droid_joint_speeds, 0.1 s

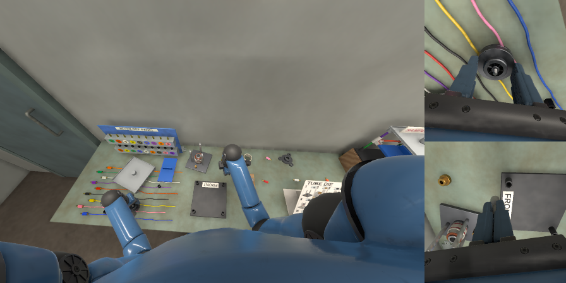R joints -11 -3 120 0 -113 -75, 411 -149 177, 9 2 -100, -99 6 -8, 6. L joints 33 -6 97 0 -85 -3, 366 400 31, 9 5 -99, -51 86 0, 51. Torso joints 785. Base. Camera 102 -14 902, 58 -11 -81, -19 -98 0

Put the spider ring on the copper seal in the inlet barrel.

[-0.01, 0.01, 0.00, 0.00, 0.00, 0.00, 1.00, 0.00, 0.03, -0.02, -0.01, -0.02, 0.00, 0.74, -0.001, 0.000, 0.000, 0.00]
